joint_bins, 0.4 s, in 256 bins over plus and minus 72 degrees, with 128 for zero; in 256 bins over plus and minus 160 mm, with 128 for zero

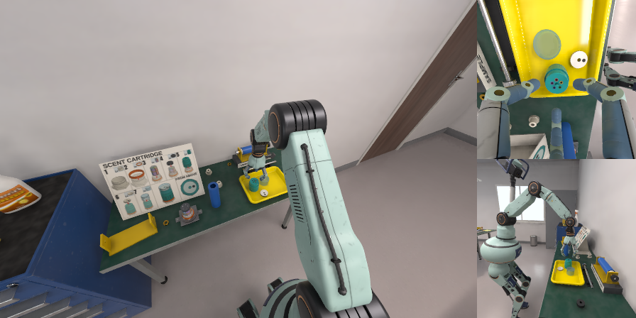R joints 20 40 88 4 45 -162, 511 -190 118, -1 0 -100, -76 65 1, 61, tips 0 -38 146, 33 19 146, -34 19 146. Torso joints 270. Base. Camera 46 170 776, 64 -35 -68, -48 -88 0

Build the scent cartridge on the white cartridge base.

128 129 128 128 128 128 109 128 128 128 128 128 128 128 128 128 128 128 128 128
